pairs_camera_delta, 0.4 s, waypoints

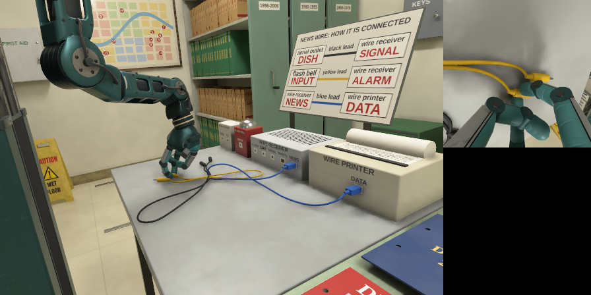R -141 79 820, -30 87 39, -89 -40 20, 21, tips 0 29 104, 11 6 150, -12 7 150. Base. Camera 298, -8 -96 -27

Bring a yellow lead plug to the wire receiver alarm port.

position x=+4 y=-14 z=-4 rotation rx=+0.1 ry=+1.2 rz=+0.3 grip=-15 thumb thumb_x=+0 thumb_y=+0 thumb_z=+0 index index_x=-6 index_y=-4 index_z=-3 middle middle_x=+5 middle_y=-5 middle_z=-3 | base forward=+0 left=+0 turn_left=+0.0
